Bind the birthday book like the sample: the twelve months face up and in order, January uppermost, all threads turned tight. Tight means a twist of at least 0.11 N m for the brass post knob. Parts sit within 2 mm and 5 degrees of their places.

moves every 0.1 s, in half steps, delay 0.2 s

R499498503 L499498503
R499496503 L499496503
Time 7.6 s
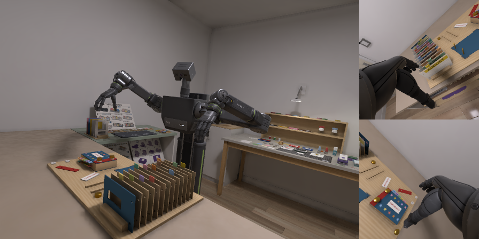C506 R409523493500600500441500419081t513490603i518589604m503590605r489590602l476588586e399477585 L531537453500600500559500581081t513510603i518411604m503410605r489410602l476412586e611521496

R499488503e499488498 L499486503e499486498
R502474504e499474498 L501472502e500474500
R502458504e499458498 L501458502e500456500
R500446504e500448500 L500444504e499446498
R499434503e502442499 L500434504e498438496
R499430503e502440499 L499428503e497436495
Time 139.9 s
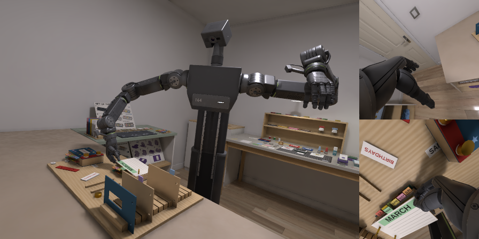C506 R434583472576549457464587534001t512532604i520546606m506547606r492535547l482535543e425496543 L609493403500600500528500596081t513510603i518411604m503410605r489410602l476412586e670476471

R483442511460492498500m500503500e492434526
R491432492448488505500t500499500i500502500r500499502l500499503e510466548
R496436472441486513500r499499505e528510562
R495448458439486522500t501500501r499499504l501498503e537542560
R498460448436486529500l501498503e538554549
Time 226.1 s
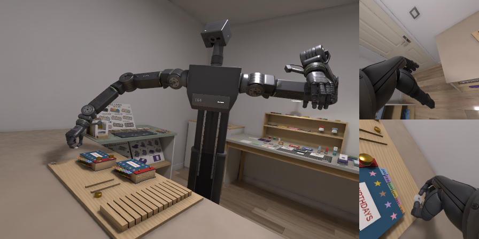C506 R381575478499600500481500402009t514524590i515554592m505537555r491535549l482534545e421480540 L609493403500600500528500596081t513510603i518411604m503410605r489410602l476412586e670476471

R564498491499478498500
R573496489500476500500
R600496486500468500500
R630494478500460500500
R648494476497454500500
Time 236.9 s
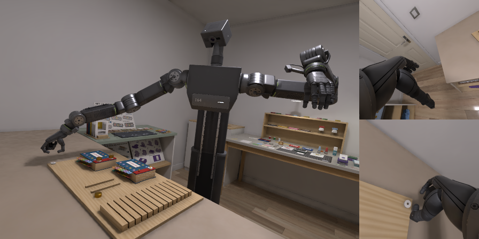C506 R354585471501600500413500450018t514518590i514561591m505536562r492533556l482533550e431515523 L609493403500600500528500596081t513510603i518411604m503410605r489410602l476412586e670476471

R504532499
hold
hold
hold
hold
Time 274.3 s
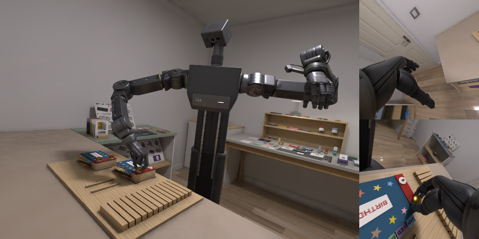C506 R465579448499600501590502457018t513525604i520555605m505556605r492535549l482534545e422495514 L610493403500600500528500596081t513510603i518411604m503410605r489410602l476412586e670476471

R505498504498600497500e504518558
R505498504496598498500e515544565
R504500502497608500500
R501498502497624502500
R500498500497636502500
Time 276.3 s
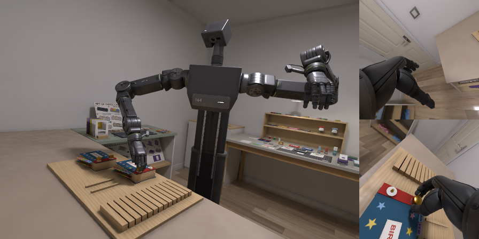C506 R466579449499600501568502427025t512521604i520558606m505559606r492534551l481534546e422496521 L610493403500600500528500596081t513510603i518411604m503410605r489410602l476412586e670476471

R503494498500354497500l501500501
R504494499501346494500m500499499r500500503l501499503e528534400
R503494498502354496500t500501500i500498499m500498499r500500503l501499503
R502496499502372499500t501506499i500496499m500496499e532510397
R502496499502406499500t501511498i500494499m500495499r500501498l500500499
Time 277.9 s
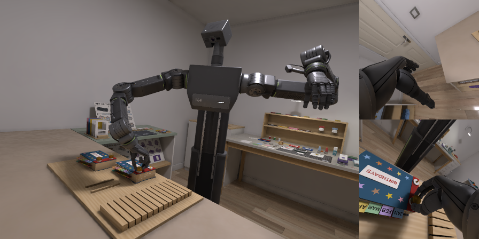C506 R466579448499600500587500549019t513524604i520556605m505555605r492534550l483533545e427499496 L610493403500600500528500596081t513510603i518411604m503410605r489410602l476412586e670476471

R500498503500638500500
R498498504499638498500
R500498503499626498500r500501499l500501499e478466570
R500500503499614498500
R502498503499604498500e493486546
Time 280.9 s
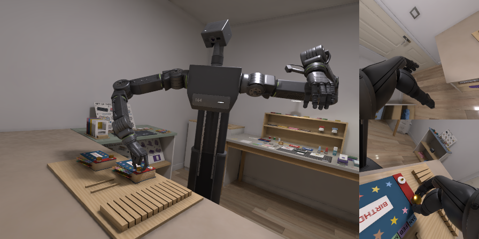C506 R465579448499600500599501489022t510523604i519557605m506559605r492535548l482535543e424498507 L610493403500600500528500596081t513510603i518411604m503410605r489410602l476412586e670476471

Rt502514496i499494499m499494498r500501498l500501498
R501496502503478500500l501501498e507490469
R502498503503536500500t500513496i499493498m500494498l501501498
R502498503500582500500t499513496r500500498l501501498
R501498504500620500500r500500498
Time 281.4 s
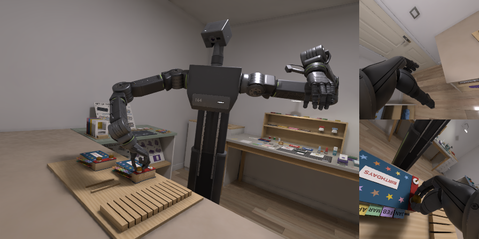C506 R465579448500600500589500546019t514525604i519557605m505557605r492535552l482534547e427498496 L610493403500600500528500596081t513510603i518411604m503410605r489410602l476412586e670476471

R500498503499638498500t500514496r500500498l500500498
R500498503499636498500r500500498
R500498503497624500500
R501498502497612500500r500501498l500500498
R504498502498602497500
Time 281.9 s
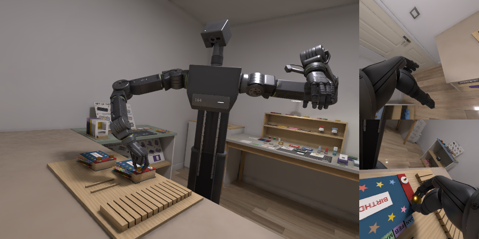C506 R465579449499600501594501465018t512525604i520556605m506557605r492535549l482534544e422494513 L609493403500600500528500596081t513510603i518411604m503410605r489410602l476412586e670476471

R507496502498596497500e502514552
R507496502498592497500
R504498502499600498500
R503498500497616500500t505513496m499493498r499501499l500501500
R502498499496632501500
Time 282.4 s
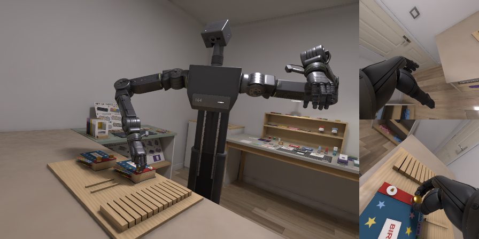C506 R466579449500600502548502412018t510526604i519556605m505557605r492535547l482534543e422496523 L609493403500600500528500596081t513510603i518411604m503410605r489410602l476412586e670476471

R500498497494642502500
R499498498497634502500t503508498i500496499m500496499
R498498501497606502500t499502500i500499500m501500500
Rt498500500i500501500m500501500
R500498503500502503500t499499500i500502500m500502500
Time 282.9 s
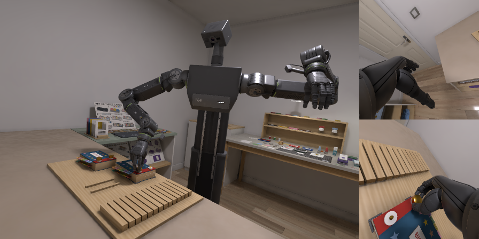C506 R466579448501600500461501408019t512525604i520556605m505557605r491536547l482535543e430513526 L610493403500600500528500596081t513510603i518411604m503410605r489410602l476412586e670476471

R500500503501446502500m500502500
R498500504501396502500
R498500504500372500500
R496498505500368500500i500498500m500499500
R495496504500376497500t500499500m500498500r500499501l500499501
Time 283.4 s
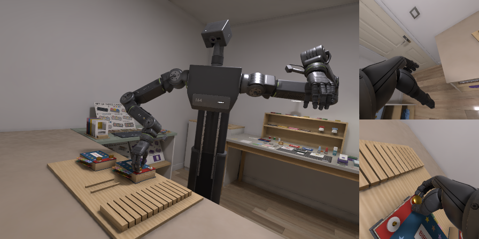C506 R466579448499600501479500402023t511523604i520558605m505560605r491536547l482535543e426507527 L610493403500600500528500596081t513510603i518411604m503410605r489410602l476412586e670476471

R496494501498388497500t500498500i500499500r500500501l501498502
R494494499498400497500r500500501e481446449
R493494498496406498500m500498499r500500501l500500501
R493496498499404498500r500500501l500500501
R498496497500386500500m500498499
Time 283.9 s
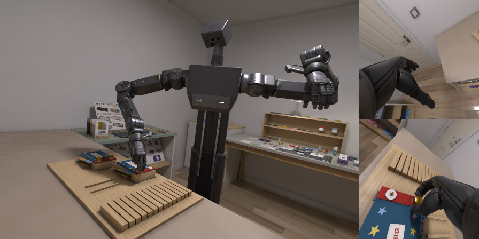C506 R466579449499600501559501419023t510522604i520556605m505559605r491536548l482533544e421494520 L610493403500600500528500596081t513510603i518411604m503410605r489410602l476412586e670476471

R500496497500366497500r500499501
R504494499499350496500
R504494499501348494500t502503500i500501500m500501500r500498506l501499505e532534401
R503494500502362496500t502505499i500499500m500499500
R502496499502386499500t502510498i499497500m500496500r500500502l500500502e531510410
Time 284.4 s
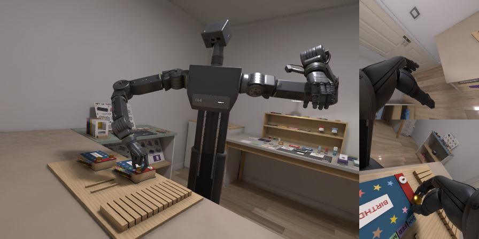C506 R465579448499600499600501493023t510522604i520557605m505558605r491535550l482533545e424499506 L610493403500600500528500596081t513510603i518411604m503410605r489410602l476412586e670476471

R503496500503428500500t502514496i499494499m500494498r500500498l500500498
R503498500501462502500t501514496l501500498
Rt500514496i500494499m500494498r500500498l501501498
Rt499514496r500500498l501501498
Rt498514496r500500498
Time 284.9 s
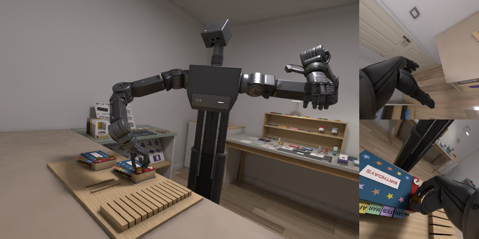C506 R465579448500600500585500553019t515525604i520556605m505556604r491534552l482533547e428500495 L609493403500600500528500596081t513510603i518411604m503410605r489410602l476412586e670476471

Ri499495498r500500498l500500498
R501498502500508500500r500501498
R501498502501518502500
R501498502501546502500
R501498502500578500500r500501498l500501499
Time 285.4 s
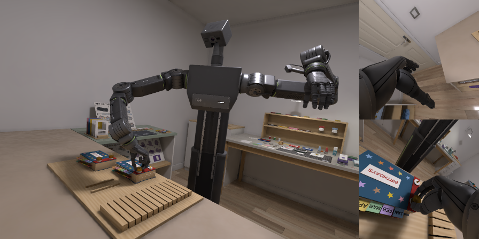C506 R465579448500600500585500552018t514525604i520555605m505556605r492534549l482533544e428500495 L609493403500600500528500596081t513510603i518411604m503410605r489410602l476412586e670476471

R501498502500612500500e470480576
R501498502499636498500
R501498502499638498500
R500498503499628498500
R500498503499614498500
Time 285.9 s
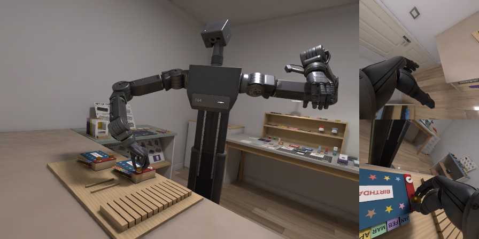C506 R465579448499600501599501488018t513525604i520555605m505556605r492535547l482534543e423496509 L609493403500600500528500596081t513510603i518411604m503410605r489410602l476412586e670476471

R501498502498604497500
R504498502498596497500e500504548
R506498501498592497500e509530557
R504498502499596498500
R501498502498612501500
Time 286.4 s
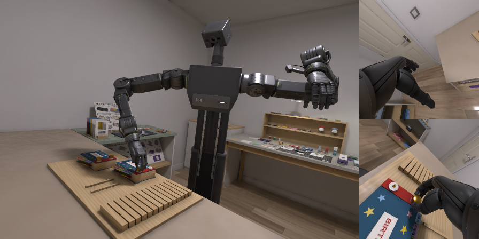C506 R466579449500600502562502421018t512525604i520555605m505557605r492535547l482534543e421495521 L610493403500600500528500596081t513510603i518411604m503410605r489410602l476412586e670476471

R500498500497628502500
R499498498497640502500t504512496m500491497r500501499l500501499
R499498498494640502500t503509497i499496499m500493497r500501500
R497498500497616502500t501503499i500499500m500498499l500500501
R498498501497580502500t499500500i500501500m500501500r500499500l500499501
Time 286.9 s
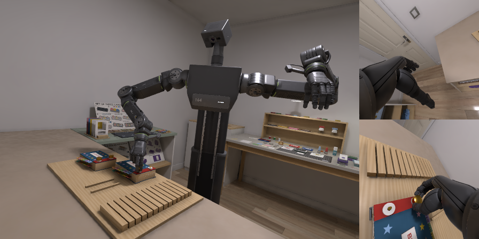C506 R466579448501600501484502401018t511526604i520555604m505558605r492536547l482535543e428509527 L610493403500600500528500596081t513510603i518411604m503410605r489410602l476412586e670476471

R498500501500520503500t499500500i500501500m500502500r500499500
R498500504501462502500t499499500i500502500m500503500
R498500504501408502500
R496500505501374502500m500500501
R496498505500368500500i500499500m500498501
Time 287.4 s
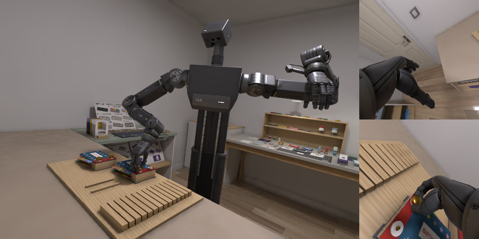C506 R466579448500600500457500410023t510523604i520557605m506560605r492535547l481534543e430513528 L610493403500600500528500596081t513510603i518411604m503410605r489410602l476412586e670476471

R495498504500374497500m500498500
R496496501499386496500t501498500i500499500r500499503l500500502e468428459
R494494499498394497500i500501500
R493494498497402500500r500499503
R493494498497404500500l501500501
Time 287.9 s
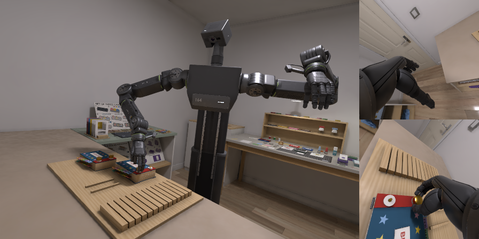C506 R466580449500600502543502410023t511522604i520557605m506559606r492534549l481534544e422497523 L609493403500600500528500596081t513510603i518411604m503410605r489410602l476412586e670476471

R496496498499388498500r500500501
R500496497500368497500
R503494498499352496500i500499500l500499501e523532412
R506494498501346494500t502502501i500501501r500500505l500499504
R504494499502358496500t502503499i499500500m500498499r500500504e532518394
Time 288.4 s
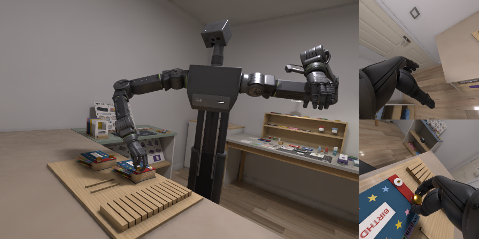C506 R465579448498600501594502467025t511521604i520558605m506559605r492534551l482534546e423498511 L610493403500600500528500596081t513510603i518411604m503410605r489410602l476412586e670476471

R503496500502380499500t502508499i499497500m500495499r500500502l501500502
R500496500t501513496i499493498m499493498r500500498l501500498e518492432
R501496502503478500500t501515496i500493498m499493498e507488469
R501498502503536500500t500514496r500500498
R502498503500582500500t499511497i500496499r500500498l500500498
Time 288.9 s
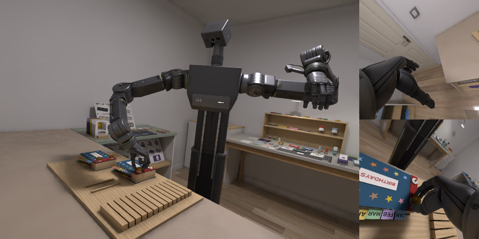C506 R465579448500600500588500547019t514524604i519556605m505556605r492534554l483533548e427499496 L609493403500600500528500596081t513510603i518411604m503410605r489410602l476412586e670476471

R501498504500618500500t499509498i499497500m500496499r500500498
R500498503499638498500t499510497r500500498l500500498
R500498503499636498500t500512496i499496499r500500498l500500498
R500498503497626500500t501513496m500494498r500500498
R500498503497612500500t502513496i499495498r500501498l500501498
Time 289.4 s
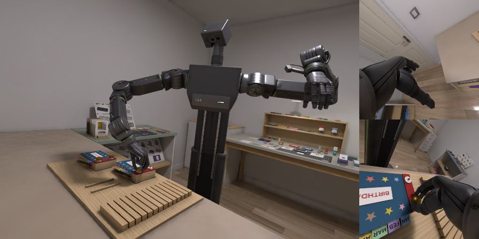C506 R465579448499600501599501483019t512524604i520555605m505556605r492534550l482533545e422496510 L609493403500600500528500596081t513510603i518411604m503410605r489410602l476412586e670476471

R502498503498602497500m500493497
R505498504498596497500e502514552
R505498504498592497500i499493499r499501499l500501499
R504498502499600498500
R503498500497616500500
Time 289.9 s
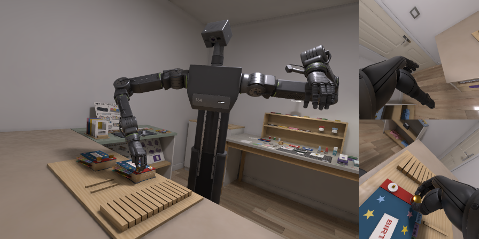C506 R466579449500600502559502419018t513525604i519556604m505556605r492534548l482534543e421495521 L610494403500600500528500596081t513510603i518411604m503410605r489410602l476412586e670476471

R502498499496632501500
R499498498495640504500
R499498498495632504500t502507498i500497499m500495498
R498498501497606502500t500501500i500499500m500499500
Rt499500500i500501500m500501500
